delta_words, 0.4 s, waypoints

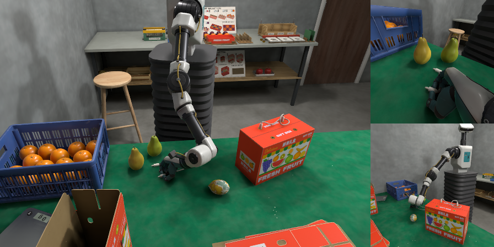R -96 785 783, -47 85 -23, -45 0 90, 0, tips 18 37 105, 18 59 106, 7 44 67, -10 41 59, -21 40 54. Base. Camera 781, 0 55 84, 100 0 0

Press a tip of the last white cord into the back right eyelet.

R right 4 up 2 away 1 tipaway 0 open 11t499491502i500505502m500500507r500500505l500499505 B500500500
